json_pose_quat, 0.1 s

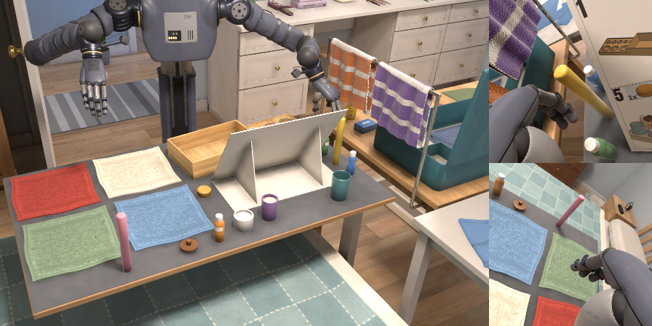R 540 -300 293, 0 0 -100, 100 0 0, 96, tips 15 -12 123, 21 106 124, 4 106 125, -13 107 122, -28 104 102. L 491 466 156, 0 0 -100, -76 -65 0, 48, tips 15 -15 124, 23 -78 125, 6 -79 125, -10 -40 66, -22 -39 60. Base. Camera 2054 -226 1004, -82 21 -53, 23 97 3
{"right": {"position": [0.540, -0.300, 0.293], "rotation": [0.000, 0.707, 0.707, 0.001], "gripper": 0.096, "thumb": [0.015, -0.012, 0.123], "index": [0.021, 0.106, 0.124], "middle": [0.004, 0.106, 0.125], "ring": [-0.013, 0.107, 0.122], "little": [-0.028, 0.104, 0.102]}, "left": {"position": [0.491, 0.466, 0.156], "rotation": [0.002, 0.907, -0.421, 0.001], "gripper": 0.048, "thumb": [0.015, -0.015, 0.124], "index": [0.023, -0.078, 0.125], "middle": [0.006, -0.079, 0.125], "ring": [-0.010, -0.040, 0.066], "little": [-0.022, -0.039, 0.060]}, "base": [0.000, 0.000, 0.000]}

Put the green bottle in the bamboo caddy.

{"left": {"position": [0.492, 0.473, 0.149], "rotation": [-0.002, 0.911, -0.412, 0.001], "gripper": 0.049, "index": [0.024, -0.078, 0.125], "ring": [-0.010, -0.041, 0.066], "little": [-0.021, -0.039, 0.059]}}
